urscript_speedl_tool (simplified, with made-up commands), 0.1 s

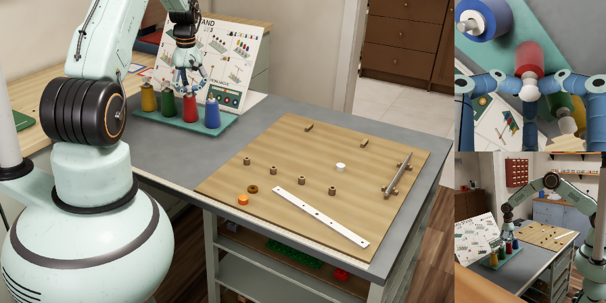R -136 586 1311, -2 100 1, -99 -2 15, 18, tips 0 -18 131, 15 9 131, -14 8 131. Base. Camera 707, -1 53 85, 100 2 0

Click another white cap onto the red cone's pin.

speedl(in_tool([-0.001, 0.003, -0.014, 0.00, 0.00, 0.00]), a=5)
rq_move(220)
set_thumb([0.000, -0.031, 0.001])
set_index([0.020, 0.009, 0.003])
set_middle([-0.019, 0.009, 0.001])
set_base([0.000, 0.000, 0.00])
